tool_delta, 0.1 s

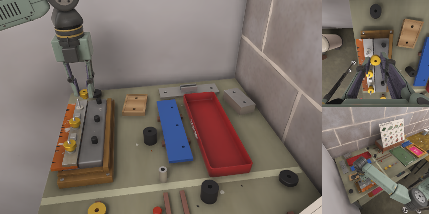R -219 367 597, 0 100 0, 100 0 10, 26. Base. Camera 484, -2 59 81, 100 3 0

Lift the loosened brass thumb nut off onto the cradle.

R496513505500501557490 B500500500
